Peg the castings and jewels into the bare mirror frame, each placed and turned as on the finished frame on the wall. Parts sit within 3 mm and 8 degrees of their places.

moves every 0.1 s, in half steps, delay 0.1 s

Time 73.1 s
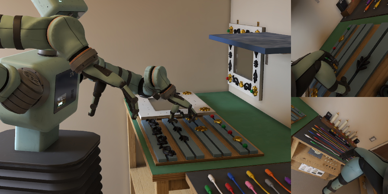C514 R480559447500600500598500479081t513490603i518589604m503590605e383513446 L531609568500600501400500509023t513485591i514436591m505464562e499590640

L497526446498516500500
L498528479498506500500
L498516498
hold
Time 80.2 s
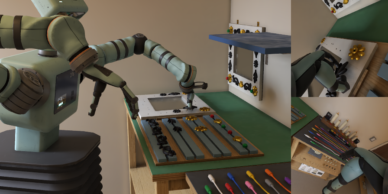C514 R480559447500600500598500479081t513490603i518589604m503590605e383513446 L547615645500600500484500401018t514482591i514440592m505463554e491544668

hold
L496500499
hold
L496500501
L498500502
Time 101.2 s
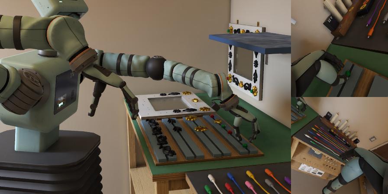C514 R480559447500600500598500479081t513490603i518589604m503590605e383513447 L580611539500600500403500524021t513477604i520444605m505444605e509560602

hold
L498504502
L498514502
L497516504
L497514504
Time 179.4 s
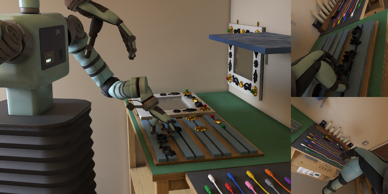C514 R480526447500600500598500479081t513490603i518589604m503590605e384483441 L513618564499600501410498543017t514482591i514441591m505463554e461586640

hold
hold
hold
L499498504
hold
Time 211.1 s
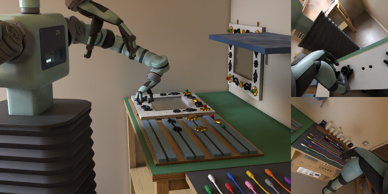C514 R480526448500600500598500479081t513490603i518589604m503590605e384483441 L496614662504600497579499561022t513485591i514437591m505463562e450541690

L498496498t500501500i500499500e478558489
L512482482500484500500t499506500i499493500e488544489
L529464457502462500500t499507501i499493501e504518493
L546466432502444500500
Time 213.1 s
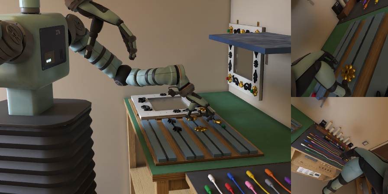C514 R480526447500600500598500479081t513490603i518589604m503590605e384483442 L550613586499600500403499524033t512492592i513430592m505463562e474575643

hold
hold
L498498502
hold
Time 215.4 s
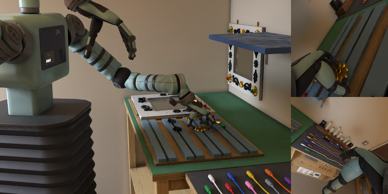C514 R480526447500600500598500479081t513490603i518589604m503590605e384483442 L550619586500600500403500524028t513489591i513433591m505463558e473577642

L498494502
L498492502
L497488504t500495499i501507499m500500499
L498488502
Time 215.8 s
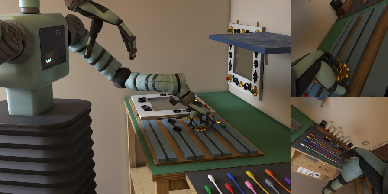C514 R480526447500600500598500479081t513490603i518589604m503590605e384483442 L550618586500600500403500524028t513488591i513433591m505463557e473577642

Lt500493498i501508498m500500498
L500496502
Lt500492498i501510497m500500498
hold
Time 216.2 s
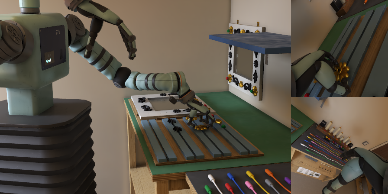C514 R480526447500600500598500479081t513490603i518589604m503590605e384483442 L550617586500600500403500524027t513488591i513432592m505463556e473576642

Lm500500498
hold
hold
L497496504
hold
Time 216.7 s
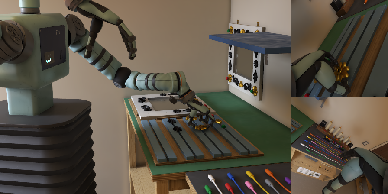C514 R480526447500600500598500479081t513490603i518589604m503590605e384483442 L550617586500600500403500524028t513488591i513432592m505463553e473576642

hold
L497480504
L494460509500498500500
L480454539500494500500
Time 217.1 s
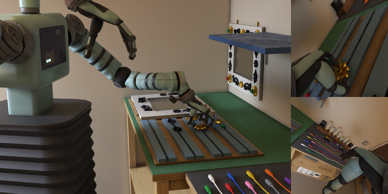C514 R480526447500600500598500479081t513490603i518589604m503590605e384483442 L549615586500600500403500524027t513488591i513432592m505463553e473576644

L465458572500488500500
L454474595500484500500
L448488608500482500500
L445496611500480500500
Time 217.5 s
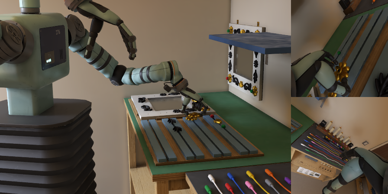C514 R480526447500600500598500479081t513490603i518589604m503590605e384483442 L542608602500600500401500515027t513488591i513432592m505463553e463576659

L445498611502480500500
L445498611502480500500e428476575
L443500609500480500500
L443500609500480500500
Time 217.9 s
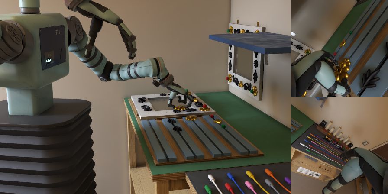C514 R480526447500600500598500479081t513490603i518589604m503590605e384483442 L532607624501600500400501501027t513488591i513432592m505463553e451573671

L445498611502482500500
L445498611502482500500
L445498609502480500500
L446498607502480500500
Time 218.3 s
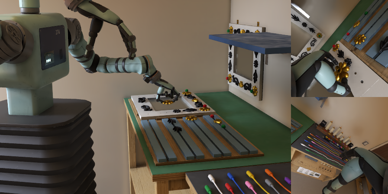C514 R480526448500600500598500479081t513490603i518589604m503590605e384483441 L519608651501600500401501485027t513488591i513432592m505463553e428563686

L446498607502480500500
L445498609502480500500
L445498609500480500500t499493498i502510497m500499499
L446498607500480500500
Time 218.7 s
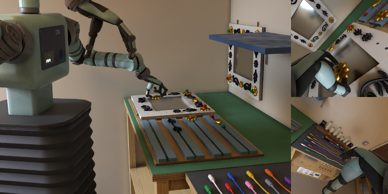C514 R480526448500600500598500479081t513490603i518589604m503590605e384483441 L507608676501600501404501471028t513488591i513432592m505463553e412554691

L446498607502482498500
L445498609502482500500
L448500608502480500500
L452506598502482500500
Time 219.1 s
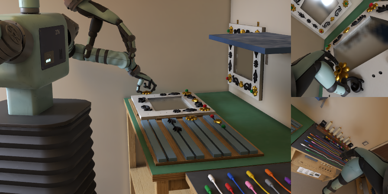C514 R480526448500600500598500479081t513490603i518589604m503590605e384483441 L495608700501600501409501458028t512488591i514432592m505462552e401547692

L457516583502484500500
L473526554502490500500
L489528522502496500500
L497518505
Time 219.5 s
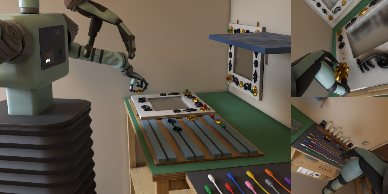C514 R480526448500600500598500479081t513490603i518589604m503590605e384483441 L488611715501600501414502449028t512488591i514432592m505462552e398547691

hold
hold
hold
hold
hold
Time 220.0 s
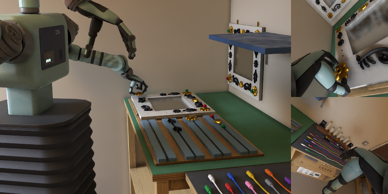C514 R480526448500600500598500479081t513490603i518589604m503590605e384483441 L488614716501600502414502449028t512488591i514432592m505462552e398548691

L502498498
hold
L500496498
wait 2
L500502500498496500500
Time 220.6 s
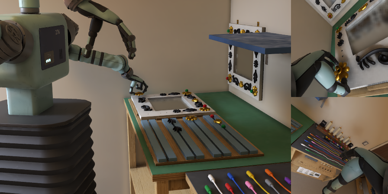C514 R480526448500600500598500479081t513490603i518589604m503590605e384483441 L488614715501600502414502449028t512488591i514432592m505462552e398549691

L500504500498492500500
L500506500
L500506500500498500500
L500504500
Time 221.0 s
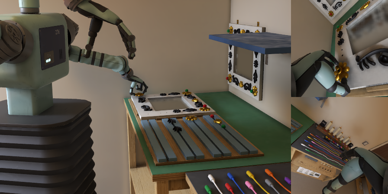C514 R480526448500600500598500479081t513490603i518589604m503590605e384483441 L488615715501600501416502446028t512488591i514432592m505462552e398550690

hold
hold
hold
L500502498
L500506498t500495498i501508498
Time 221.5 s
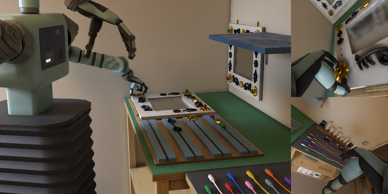C514 R480526448500600500598500479081t513490603i518589604m503590605e384483441 L488616716501600501416501446028t512488591i514432592m505462552e399551690

L500504500t500498500i500503500
Lt500501500i500499500
Lt499502500
Lt499502501i500497501
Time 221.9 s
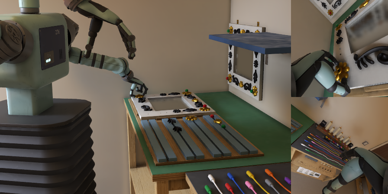C514 R480526448500600500598500479081t513490603i518589604m503590605e384483441 L488617715501600501416501446029t512488591i514432592m505462552e399552689

Lt500503501
hold
Lm500500502
Lm500501502
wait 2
L500480498
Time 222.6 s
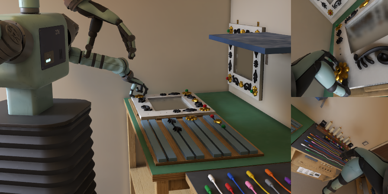C514 R480526448500600500598500479081t513490603i518589604m503590605e384483441 L488617715501600501416501446032t512491592i513429593m505463554e399552689

L504462493500502500500
L519456467500508500500m500500504
L537458438500516500500i499500500m500500505
L552474417500520500500m500500505
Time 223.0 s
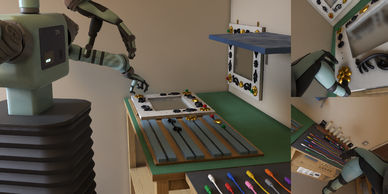C514 R480525448500600500598500479081t513490603i518589604m503590605e384483441 L491610710501600501414502449032t512491592i513429593m505463556e400548691

L558490404498522502500m500500504
L561496400498524502500m500500503
L561496402500526500500
L559496402498526500500
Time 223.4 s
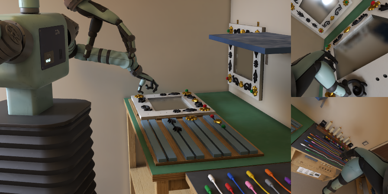C514 R480526448500600500598500479081t513490603i518589604m503590605e384483441 L502608692500600501407501463032t512491592i513429593m505463561e408550692

L559496400498526500500
L559498400498524500500e570532488
L559496402498524500500e573534482
L559496402498526500500e576532477
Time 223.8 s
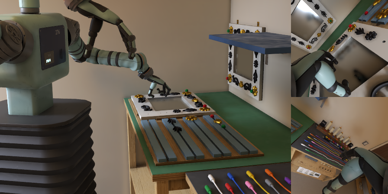C514 R480526448500600500598500479081t513490603i518589604m503590605e384483441 L515608670500600501402501481032t512491592i513429593m505463562e423556691

L559498400498526500500
L559498400500524500500
L559496402498524500500
L559496402498526500500
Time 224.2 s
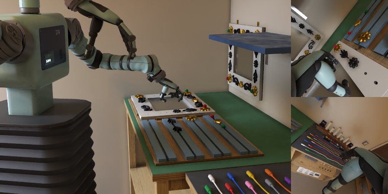C514 R480526448500600500598500479081t513490603i518589604m503590605e384483441 L530608645500600501400500502032t512491592i513429593m505463562e445564682

L556498403498524500500
L553504409498522500500
L544512423500520500500
L526522452500512500500
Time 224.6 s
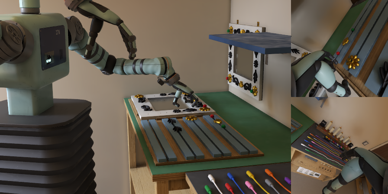C514 R480526447500600500598500479081t513490603i518589604m503590605e384483441 L541609626500600500402500518032t512491592i513429593m505463562e457568672

L510526480
L501516496498502498500
hold
hold
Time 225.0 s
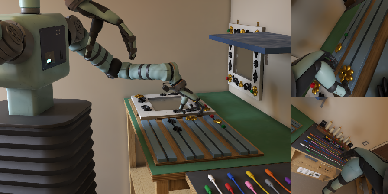C514 R480526447500600500598500479081t513490603i518589604m503590605e384483442 L545614619500600500403500524032t512491592i513429593m505463562e461570667

hold
hold
hold
hold
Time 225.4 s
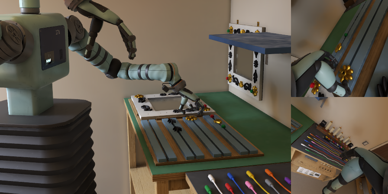C514 R480526447500600500598500479081t513490603i518589604m503590605e384483442 L545614620500600500403500524032t512491592i513429593m505463562e461571667

L497496504
hold
L498498502
hold
hold
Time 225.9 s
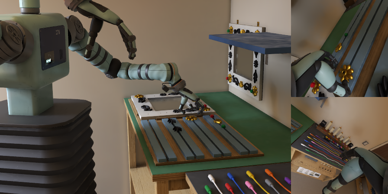C514 R480526447500600500598500479081t513490603i518589604m503590605e384483442 L545614620500600500403500524032t512491592i513429593m505463562e461570667

L498506500
L500516500
L500518500
L498514502
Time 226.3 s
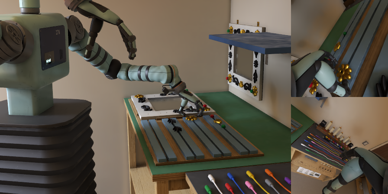C514 R480526447500600500598500479081t513490603i518589604m503590605e384483442 L545617620500600500403500524032t512491592i513429593m505463562e461572666

L498512502
L498510500
L498504500
Lt501500500
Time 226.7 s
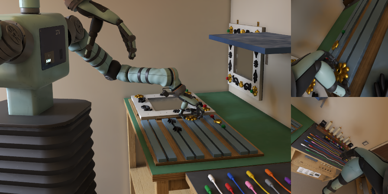C514 R480526447500600500598500479081t513490603i518589604m503590605e384483442 L545619620500600500403500524032t512491592i512429592m505463562e460572666

hold
Lt501498499i500503499
Lt501496499i501505499
L498502502t501496499
Lt500501500i500499500
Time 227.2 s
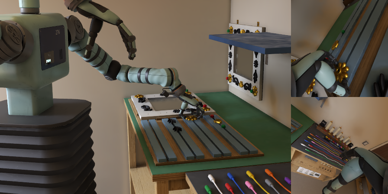C514 R480526447500600500598500479081t513490603i518589604m503590605e384484441 L545619620500600500403500524030t513490591i513431591m505463562e460572665

Lt500498501i500502500
Li500503500m500500498
Lt501496499i501505499m500500497
Lt501495499i501505499
Lm500500497
L498498502
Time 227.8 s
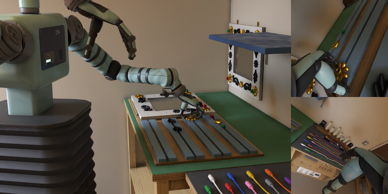C514 R480526447500600500598500479081t513490603i518589604m503590605e384484441 L545619620500600500403500524028t513488591i513432591m505463559e460572665

L498496502
L498494502
L498492502
L500490502t499495499i500506499m500500499
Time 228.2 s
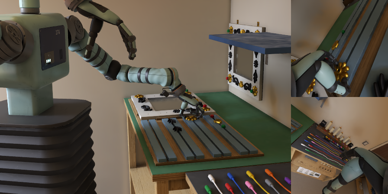C514 R480526447500600500598500479081t513490603i518589604m503590605e384483442 L545619620500600500403500524028t513488591i513432591m505463557e460572666

L498488502i501507499m500500498
hold
L498496500t500493499i501508499m500500498
Li501509498m500499498
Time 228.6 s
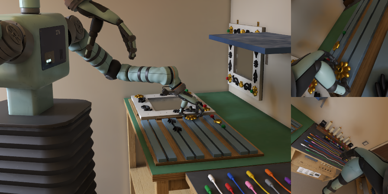C514 R480526447500600500598500479081t513490603i518589604m503590605e384483442 L545617620500600500403500524027t513487591i513432591m505463556e460572666

hold
Lt501492498m500499498
L498500500
L498502500
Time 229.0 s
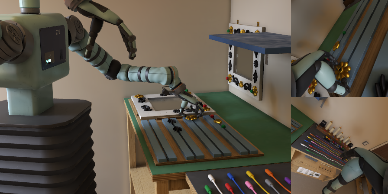C514 R480526447500600500598500479081t513490603i518589604m503590605e384483442 L545618620500600500403500524028t513487591i513433592m505462553e460572666

L500504502
L500502502t500494499i501507499
Lt500498500i500503500
L498500502t500501500i500499500
